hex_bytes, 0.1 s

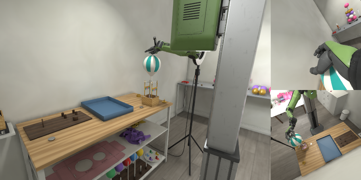R 123 -25 1435, -75 30 59, 62 0 78, 49, tips 15 15 125, 24 79 126, 6 79 125, -10 40 66. Base. Camera 521, 0 25 97, 100 -1 0

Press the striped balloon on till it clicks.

7C48118157F680F8127E4800800800800800800800800800800800800800800800
